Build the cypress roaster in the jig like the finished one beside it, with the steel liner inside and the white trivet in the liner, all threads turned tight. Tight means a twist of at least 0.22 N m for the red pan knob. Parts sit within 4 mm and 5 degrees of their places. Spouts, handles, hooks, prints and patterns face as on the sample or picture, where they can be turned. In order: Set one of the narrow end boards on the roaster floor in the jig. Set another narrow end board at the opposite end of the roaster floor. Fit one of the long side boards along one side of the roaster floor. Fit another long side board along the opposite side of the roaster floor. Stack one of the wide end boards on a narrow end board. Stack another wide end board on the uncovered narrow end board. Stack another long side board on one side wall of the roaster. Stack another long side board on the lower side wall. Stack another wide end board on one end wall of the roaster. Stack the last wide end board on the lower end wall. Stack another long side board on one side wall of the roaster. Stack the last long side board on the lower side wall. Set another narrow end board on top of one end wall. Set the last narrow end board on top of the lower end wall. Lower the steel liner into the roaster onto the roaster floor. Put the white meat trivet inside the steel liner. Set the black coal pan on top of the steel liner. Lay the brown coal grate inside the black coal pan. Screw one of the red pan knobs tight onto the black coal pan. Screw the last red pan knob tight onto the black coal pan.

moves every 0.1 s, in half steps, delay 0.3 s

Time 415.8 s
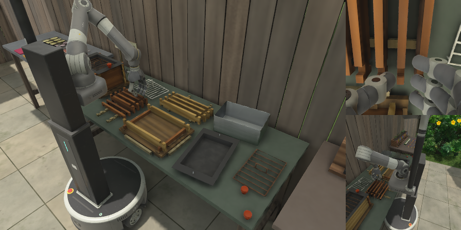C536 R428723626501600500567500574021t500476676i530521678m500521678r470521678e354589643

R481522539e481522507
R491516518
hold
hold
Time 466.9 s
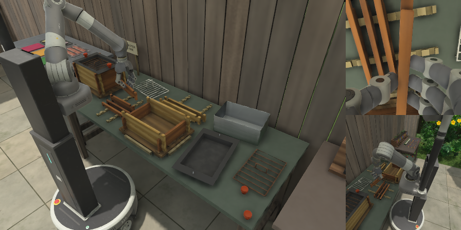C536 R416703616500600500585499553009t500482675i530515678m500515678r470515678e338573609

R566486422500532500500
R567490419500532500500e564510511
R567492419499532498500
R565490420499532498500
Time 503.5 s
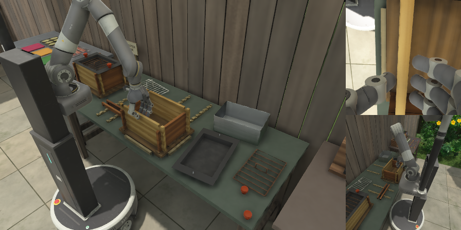C536 R447702529502600502566497575021t500477676i530521678m500521678r470521678e395559568

R498476501
R497460504
R494452514
R487454531
R472470559e436480514
R461490582e437486523
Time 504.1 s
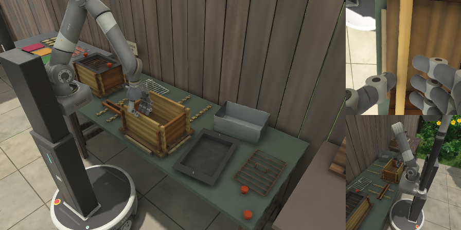C536 R447694530503600503566496575021t500477676i530521678m500521678r470521678e387555567

R457508593498500501500
R457518593
R458522590
R457524589501500502500
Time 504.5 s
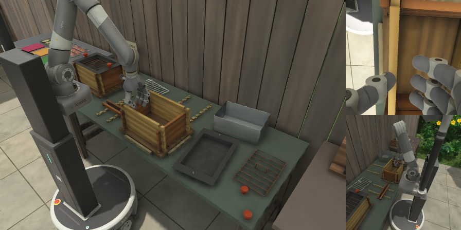C536 R439691546503600502566497575021t500477676i530521678m500521678r470521678e374551571

R455526590
R455526588501500502500e468510539
R451526585
R448526584
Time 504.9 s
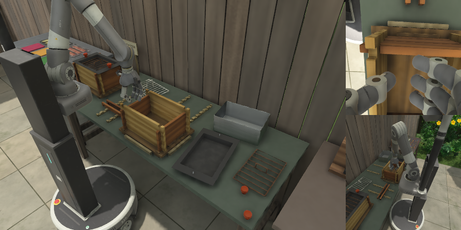C536 R431696564502600501567498575021t500477676i530521678m500521678r470521678e366552577

R446526583500500500500
R444526580
R438526578501500502500e458516532
R437528574
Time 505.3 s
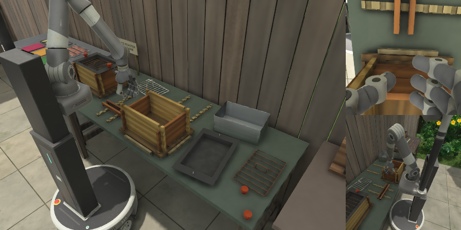C536 R418703585502600501567499574021t500477676i530521678m500521678r470521678e358555585

R435532571501500502500
R436542564
R443558556
R455572545501500502500e496546558
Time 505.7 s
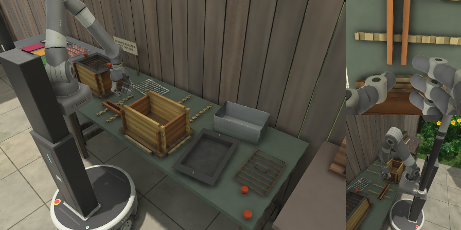C536 R405709602501600500567499574021t500477676i530521678m500521678r470521678e348559593

R471582530e514554564
R480582519
R493566508
R501544502
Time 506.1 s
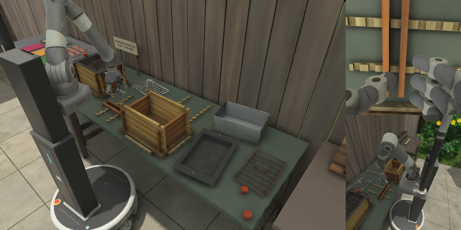C536 R394725612500600499567500574021t500477676i530521678m500521678r470521678e346569606

R502520499
hold
R499500498
hold
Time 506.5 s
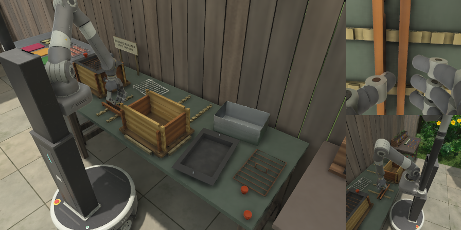C536 R393735613500600500567500574021t500477676i530521678m500521678r470521678e352576612

hold
R500514500
R500528500
R502534499
